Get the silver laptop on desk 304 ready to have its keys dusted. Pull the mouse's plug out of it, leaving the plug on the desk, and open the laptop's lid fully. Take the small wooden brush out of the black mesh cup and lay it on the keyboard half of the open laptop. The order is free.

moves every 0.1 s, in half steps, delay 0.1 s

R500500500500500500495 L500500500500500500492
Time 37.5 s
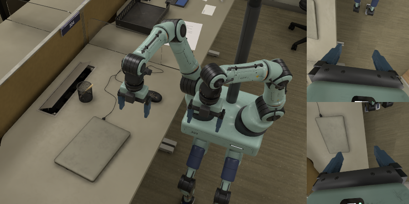C545 R491762499500600500592500461094e527712564 L554750472500600500592500461094e617715504

R495506506 L494506503500500502500
R490514517500502500490 L483514510501498506492
R478532538 L463530524503496512500
R466550559500502500494 L444546538504494521491
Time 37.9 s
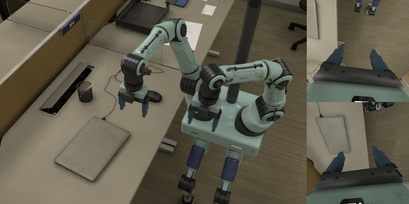C545 R489765502500600500592500461084e528712565 L551752474497600501592503462078e618714504

R456566574500504500500 L426562548505492527500
R451574583500506500495 L416570553507490531492
R448576587 L412574555507490533500
R446578589500504500495 L409574557506490535492
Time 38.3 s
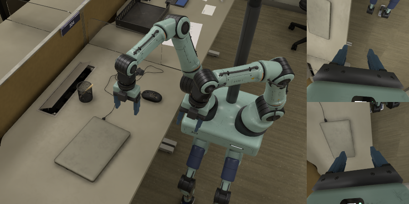C545 R482776514500600500591500458073e531711569 L539762482482598503593518467061e619714505

R446578591500504500500 L409574559506490535500
R448578591500506500495 L409574559506488535492
R448578589500506500500 L409574557506488535500
R446578589500506502495 L411572557506490535491
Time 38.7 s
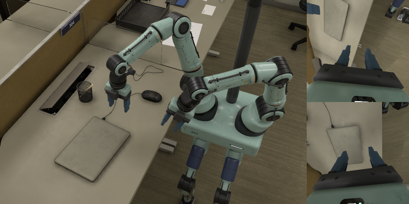C545 R472790530501600500590499456063e531711572 L523776492462592505589538474045e618714506

R446580589 L412572555506490535500
R446578589500504500494 L411572557506490535492
R446578589502506500500 L409572557506490535500
R446578589 L409572557507490533492
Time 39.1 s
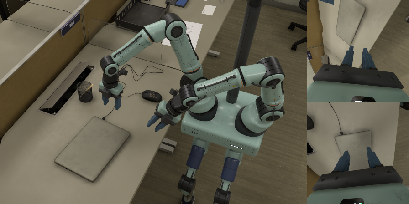C545 R463804546501600499588499453052e527712570 L507789502443582505580557481028e612715507

R448576587500506502500 L410572555507490533500
R451574583 L412572555506490535492
R458562572500504502500 L412572555506490535500
R468546553502504500497 L413572557506490535495
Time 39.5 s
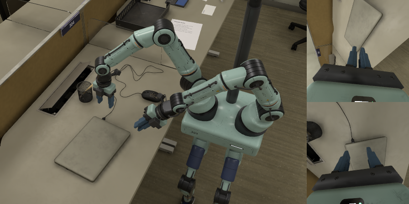C545 R454818561500600499587500451052e518717566 L491801512428569504568572489012e599720510

R480526532502502500497 L412570555504488535500
L414570555504488535495
L416568553505490533500
R500500500 L420566550507490533500
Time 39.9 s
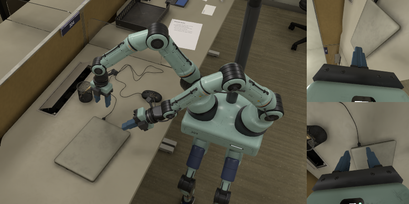C545 R451822567500600500586500450049e512720564 L474815523414551501551586496000e578734517

L433554543505492527500
L450542533504494521500
L470524519
L487512509501498506500
